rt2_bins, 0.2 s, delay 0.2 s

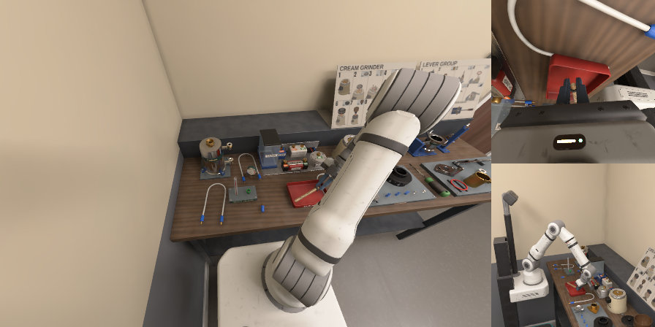R 370 -242 44, -20 49 -85, -92 -38 0, 11. Camera 2 140 657, 66 -8 -75, -12 -99 0

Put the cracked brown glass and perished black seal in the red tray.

0 128 128 125 128 128 128 238
